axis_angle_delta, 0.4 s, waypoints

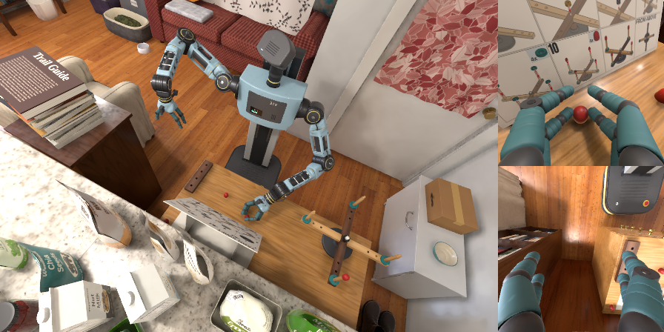R 322 -427 931, 0 0 -100, 0 100 0, 112, tips 19 -66 131, 19 66 131, -19 66 131, -19 -66 131. L 569 104 722, 65 -52 -55, -62 -78 0, 18, tips 19 17 131, 19 -18 131, -19 -19 131, -19 18 131. Base. Camera 984 130 1831, -53 -9 -84, -35 93 12

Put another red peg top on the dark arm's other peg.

right position: 0.0 0.0 0.0
left position: 0.0 0.0 0.4; rotation: -0.26 0.94 0.24 0.4; gripper: 1.7; thumb: 0.0 0.1 0.0; index: 0.0 0.1 0.0; middle: 0.0 0.2 0.0; ring: 0.0 -0.2 0.0
